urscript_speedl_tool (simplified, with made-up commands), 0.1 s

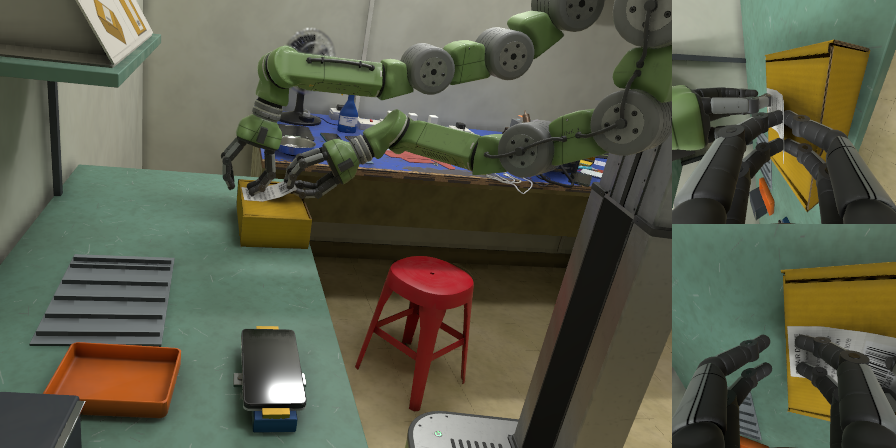R -145 412 1165, -23 97 -13, 95 25 17, 26, tips 19 -23 147, 18 20 144, -18 22 146, -18 -23 147. L -41 404 1182, -83 53 -17, 52 85 10, 0, tips 19 4 146, 18 -7 146, -18 -6 146, -18 6 145. Base. Camera 1336, 5 38 92, 99 -13 0

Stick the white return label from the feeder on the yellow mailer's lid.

right: speedl(in_tool([0.000, 0.000, 0.000, 0.00, 0.00, 0.00]), a=5)
right: rq_move(186)
right: set_thumb([0.000, 0.000, 0.000])
right: set_index([0.000, 0.011, 0.011])
right: set_middle([0.000, 0.000, 0.000])
right: set_ring([0.000, 0.000, 0.000])
left: speedl(in_tool([0.000, 0.000, 0.000, 0.00, 0.00, 0.00]), a=5)
left: rq_move(254)
left: set_thumb([0.000, 0.057, 0.033])
left: set_index([0.000, -0.100, 0.070])
left: set_middle([0.000, -0.091, 0.051])
left: set_ring([0.000, 0.080, 0.047])
set_base([0.000, 0.000, 0.00])
